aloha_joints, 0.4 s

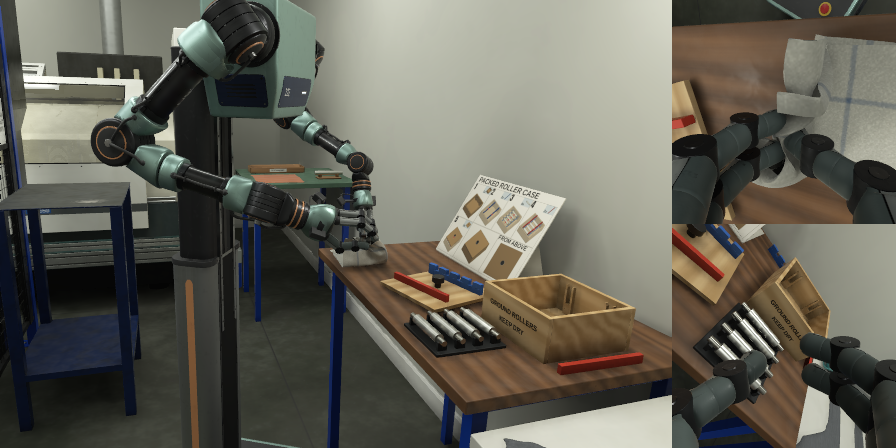R joints -53 3 128 72 -24 -46, 328 -148 225, 84 41 -36, 51 -34 79, 22, tips 0 -20 145, 12 19 146, -12 19 146. L joints -43 51 114 60 -50 -54, 255 323 94, 16 -36 -92, -41 82 -39, 0, tips 0 8 145, 12 -7 147, -12 -6 147. Torso joints 936. Base. Camera 476 -1208 525, -19 95 -24, 98 21 3
[-0.745, 0.885, 1.996, 1.050, -0.880, -0.951, 0.00, 0.000, 0.008, 0.145, 0.012, -0.007, 0.147, -0.012, -0.006, 0.147, -0.917, 0.055, 2.236, 1.263, -0.418, -0.805, 0.18, 0.000, -0.020, 0.145, 0.012, 0.019, 0.146, -0.012, 0.019, 0.146, 0.936, 0.000, 0.000, 0.000]

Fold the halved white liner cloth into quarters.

[-0.952, 1.152, 1.857, 1.807, -0.496, -1.518, 0.00, 0.000, -0.008, 0.138, 0.012, 0.006, 0.140, -0.012, 0.008, 0.140, -0.917, 0.054, 2.237, 1.262, -0.418, -0.804, 0.17, 0.000, -0.021, 0.145, 0.012, 0.019, 0.146, -0.012, 0.019, 0.146, 0.935, 0.000, 0.000, 0.000]
